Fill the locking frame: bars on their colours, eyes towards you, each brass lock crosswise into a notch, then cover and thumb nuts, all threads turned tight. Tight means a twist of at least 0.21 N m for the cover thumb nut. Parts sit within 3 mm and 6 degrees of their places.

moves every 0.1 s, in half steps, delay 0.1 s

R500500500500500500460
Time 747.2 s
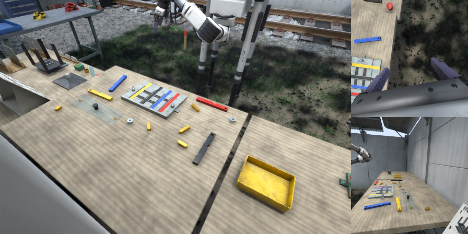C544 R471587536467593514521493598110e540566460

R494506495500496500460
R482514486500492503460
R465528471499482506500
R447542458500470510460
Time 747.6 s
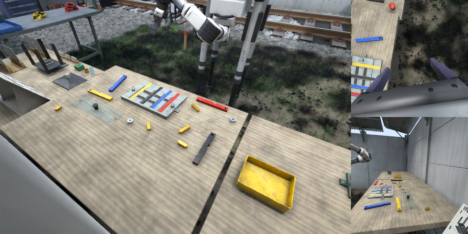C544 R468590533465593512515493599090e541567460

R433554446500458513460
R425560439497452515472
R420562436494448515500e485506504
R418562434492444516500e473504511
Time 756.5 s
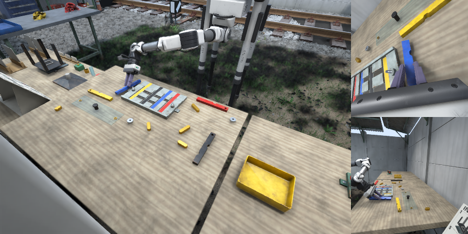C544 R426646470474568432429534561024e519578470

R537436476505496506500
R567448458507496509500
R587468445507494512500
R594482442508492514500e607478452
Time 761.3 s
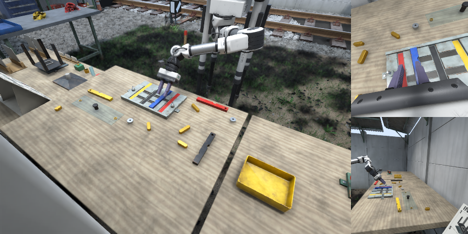C544 R485636428463572441415500553037e597572454

R567496407e570500522
R566498408e562504521
R567500407498500501500e552500521
R567502407e546502520
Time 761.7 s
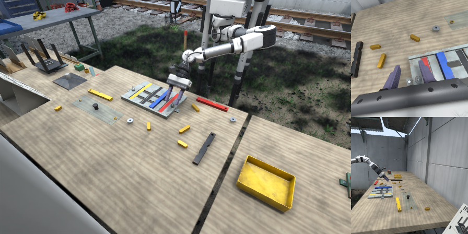C544 R499635409462571441415500553048e609572459

R568502409498500501500e539504518
R567500410e535504516
R566500408498500501500e524502512
R566500408
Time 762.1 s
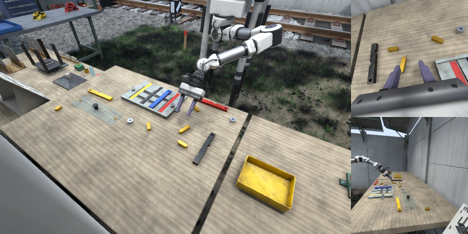C544 R513636390462570440416500554048e616572462

R567500407498500501500
R566504408
R562508414
R553518428
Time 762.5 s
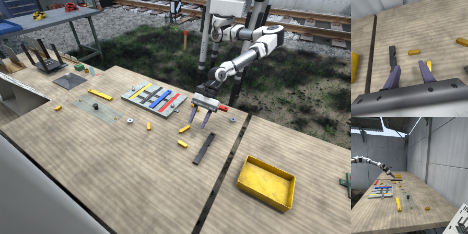C544 R527636371461570440416499554048e618576462

R541526445498500501500
R523528467
R509524485
R502514496
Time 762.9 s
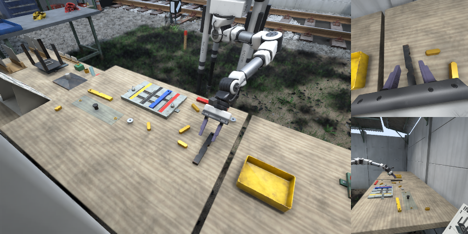C544 R534641361461569440416499554048e618582461

hold
R500502500
hold
hold
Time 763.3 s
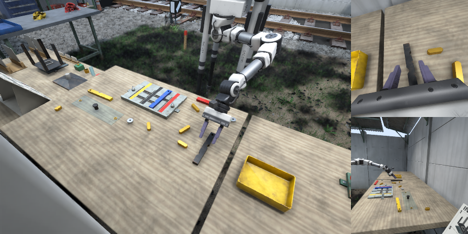C544 R535643360461569439416499554048e618582461

hold
R496510495499500498500
R494522489
R492532483499498498500
R492532481499498498500
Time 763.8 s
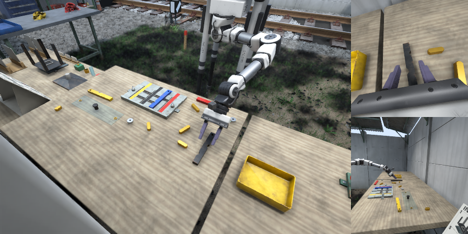C544 R534646359461569439416500554048e615585459

R492526486
R495516491
R498508497
R499502498
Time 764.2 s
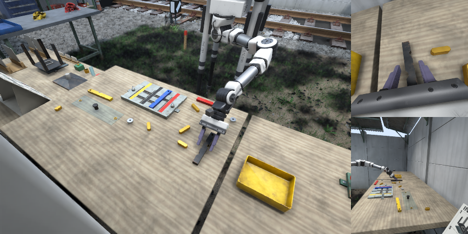C544 R532650356462569438415501553048e613587458

hold
R500500500500500500460
R500500500500500500460
R500500500500500500460
hold
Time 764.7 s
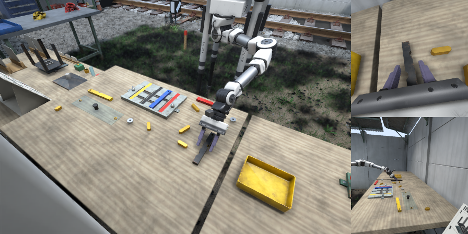C544 R532651356462569438415501553046e613587458

R500500500500500500462
hold
hold
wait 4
R500486500
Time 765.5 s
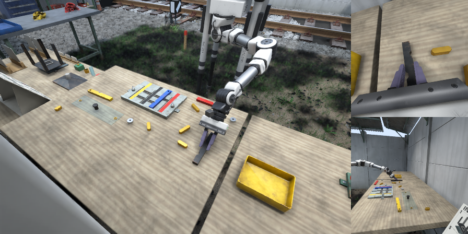C544 R532651356462569438415501553024e613587458

R500470500
R497444502e501462504
R494428512
R473428536
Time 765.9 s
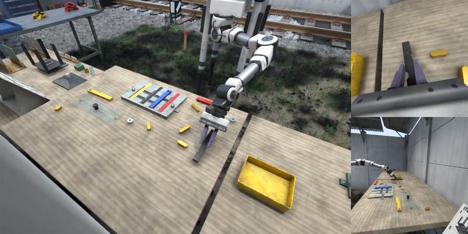C544 R532642357462569439415501553024e613581459

R453444564
R437464582
R435480589
R430492592
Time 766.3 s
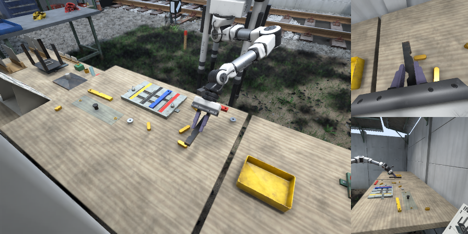C544 R520634372462569438415501553024e613572461

R430496592
R430496592
R432496591e473490491
R430498592e466490489
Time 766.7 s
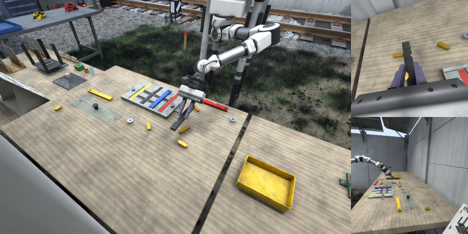C544 R506633391462569438415501553024e610570460

R432498591e462492487
R432498591e458496485
R432496591e449496484
R430498592e441500483
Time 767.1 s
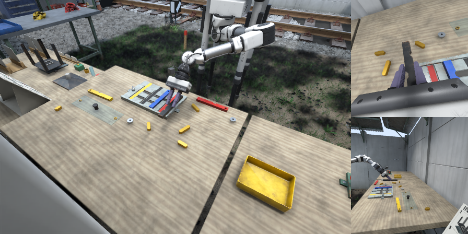C544 R491633410462569438415501553024e601569456

R432496591e437500483
R432498591e428496485
R432498591501500502500
R432502591
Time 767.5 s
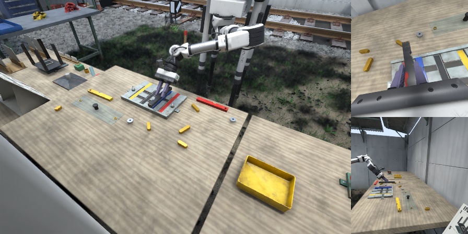C544 R477633429462569439415500553024e586569453

R437508585
R447522569500502500500
R462534552e444518496
R479534529e463514498
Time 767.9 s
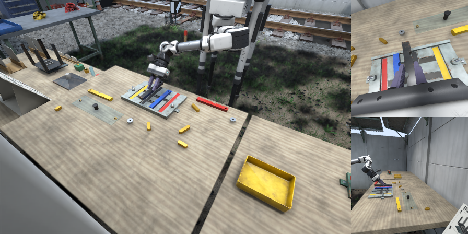C544 R465638444462569439415500553024e571573451

R493528513
R500514503
hold
hold
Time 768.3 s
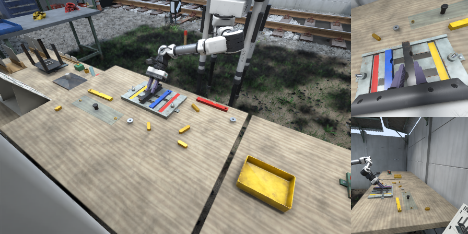C544 R464642446462570439415500553024e568575451

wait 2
R500500500
R500504500
R500508500
R500508500
R500508500
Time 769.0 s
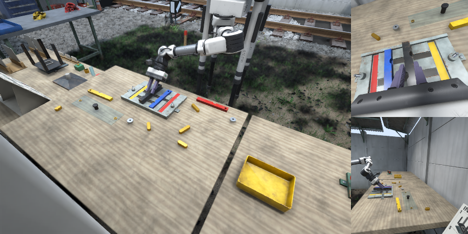C544 R464644446462570439415500553024e568576451

R501506502
R501508502
R501508502
R500508500
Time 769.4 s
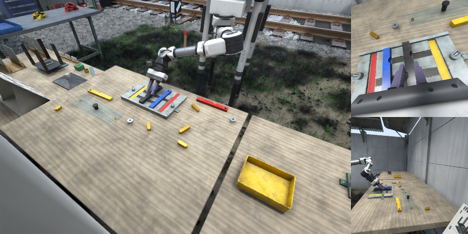C544 R464646446462570439415500553024e568577451

R500506500
R501504502
R501502502
hold
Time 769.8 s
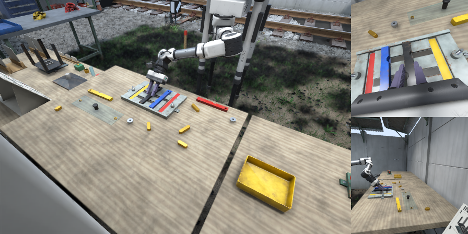C544 R464648446461569439416500553024e567578451

hold
R500502500500498500510
R500500500500498500507
hold
hold
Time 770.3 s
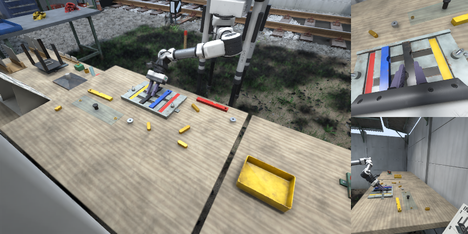C544 R464647446462569439415500553034e567578451

hold
hold
hold
R500486500
R503470500500502500500
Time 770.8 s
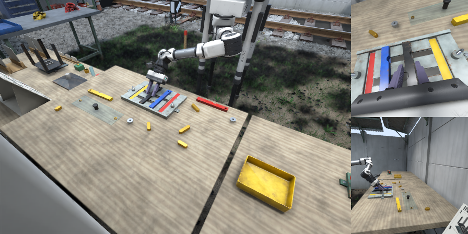C544 R464647446462569439415500553031e567578451

R515454496500510500500
R531448494502518499517
R563458489502530499500e612456514
R587472485503540498500e652458526
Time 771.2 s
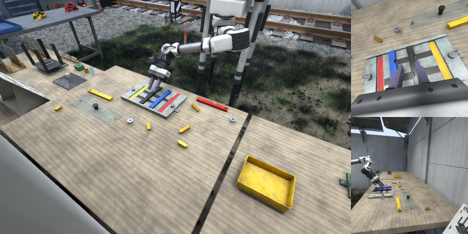C544 R471637444455570444422500563031e581571452

R602486481503548498500e669472541
R603496483503552498500e667498552
R596500484503550498500e643492561
R590500486503548498500
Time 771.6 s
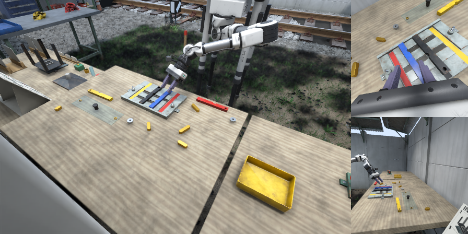C544 R492636441440572464449500586048e614567462

R580500486503544498500
R570500486502538499500e558474551
R562498485499534498500e569544533
R561500488500536497500e581608523
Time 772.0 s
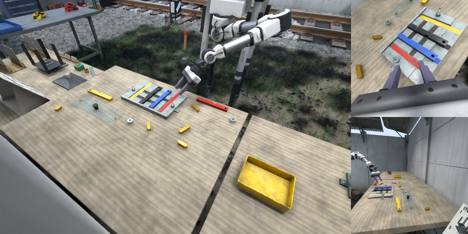C544 R507635438434573482474500597048e628564473

R575500490502544496500e578638525
R590502486502552496500
R602500484500558497500
R606500483500560497500
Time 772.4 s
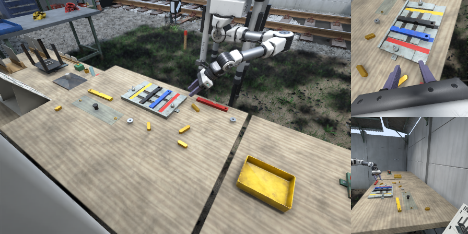C544 R526635434434575505508500600048e641589479

R609502484500558497500
R606506483499554496500
R592516484499544496500
R573524486499534496500
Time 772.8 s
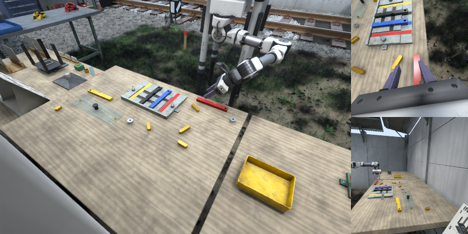C544 R547636431441575528543500590048e643596481

R545530493499524496500
R522528496499514498500
R506518498499506498500
hold
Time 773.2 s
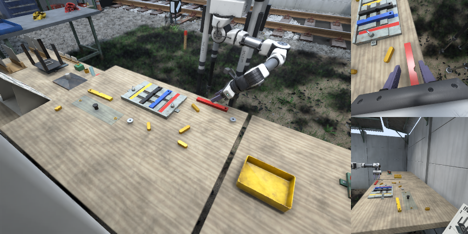C544 R553642430445576535553500584048e642599480

hold
R497508502
R495516504
R493528508499500498500
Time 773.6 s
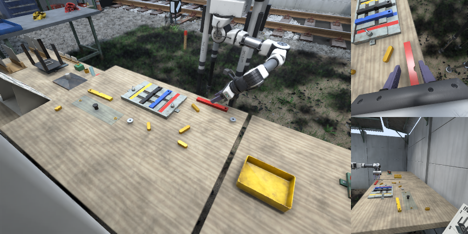C544 R553643430446577534554500584048e642600480

R490534510
R489532509
R489526506
R492518506
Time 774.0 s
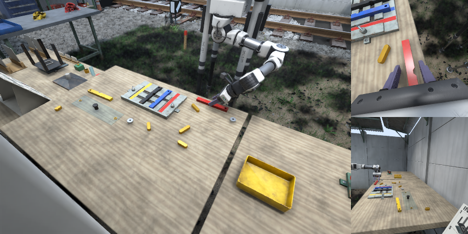C544 R551650432446577534553500584048e642603480

R495512504
hold
hold
R500500500500500500460
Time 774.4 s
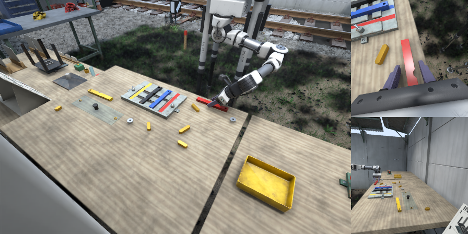C544 R550651432446577534554500584048e642604480

R500500500500500500460
R500500500500500500460
hold
R500500500500500500460
R500500500500500500470
hold
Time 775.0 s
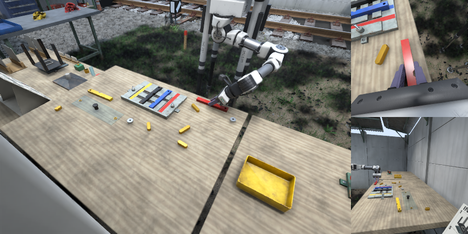C544 R550651432446577534554500584024e642604480

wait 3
R500488500
R500472500500498500500
R498452501500496500500
R493438501500488500500
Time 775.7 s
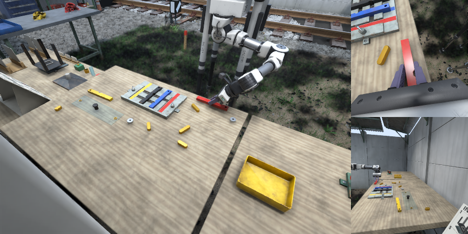C544 R550647432446577533552500585024e642601480

R468434497500470500500e512456509
R439438497500450500500
R419456497501440502500
R411472496501436502500
